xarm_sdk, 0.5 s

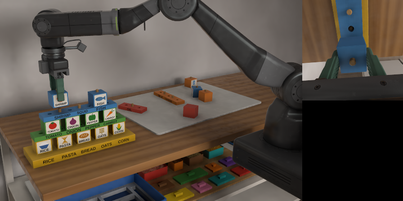R 493 578 201, 0 -1 -100, -100 0 0, 43. Base. Camera -518 902 541, 79 -52 -33, -55 -83 1
arm.set_servo_cartesian([492.7, 578.1, 200.8, 179.9, -0.4, -89.9])
arm.set_gripper_position(333)
base.move(0.0, 0.0, 0.0)

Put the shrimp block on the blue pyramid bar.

arm.set_servo_cartesian([492.8, 575.7, 196.8, 179.8, -0.1, -89.9])
arm.set_gripper_position(257)
base.move(0.0, -0.2, 0.0)
